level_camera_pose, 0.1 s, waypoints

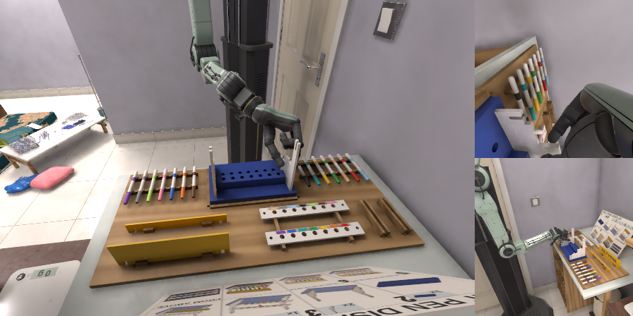R 138 391 486, 15 68 -71, 99 -12 10, 9, tips 19 36 149, 21 75 150, 8 53 84, -14 50 76. Base. Camera 489, -1 62 79, 100 1 0
R534598372515568429599488510009t500500500i500500500m500500500r500500500 B500500500

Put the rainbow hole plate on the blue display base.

R534593374514569429599488509007t500502500m500500502r501500502
